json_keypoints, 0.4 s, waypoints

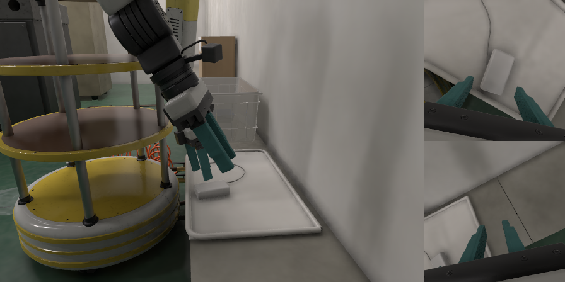R 690 -110 247, 39 33 -86, 53 -84 -8, 32. L 459 76 84, 18 12 -98, 90 -43 11, 81. Camera 977 -490 450, -61 72 -33, 77 64 -1
{"right": {"points": [644.1, -149.1, 350.7, 676.6, -87.9, 249.2, 704.3, -132.1, 244.9]}, "left": {"points": [436.9, 61.2, 201.3, 504.3, 54.1, 90.0, 413.4, 97.6, 78.4]}}

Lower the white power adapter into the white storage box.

{"right": {"points": [644.0, -149.3, 350.5, 676.5, -88.0, 249.1, 704.2, -132.2, 244.8]}, "left": {"points": [434.0, 65.8, 202.8, 502.0, 55.6, 91.5, 411.6, 106.8, 80.6]}}
